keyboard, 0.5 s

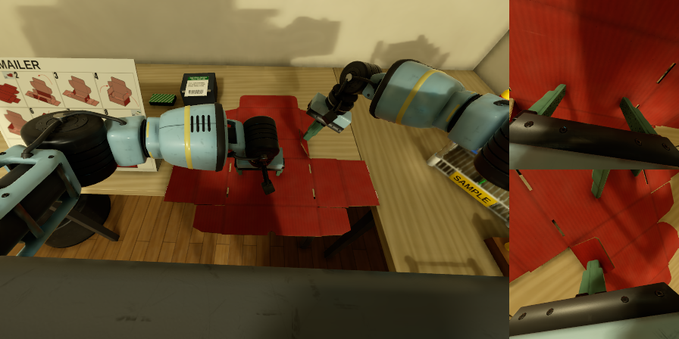R 163 477 454, -39 92 1, -87 -38 31, 0. L 13 517 349, 1 96 27, -100 0 2, 100. Base. Head 2 56. Camera 1334, 0 82 57, 100 0 0

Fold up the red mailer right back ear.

R> d13 r46 s8 i3 q16 l22 z40
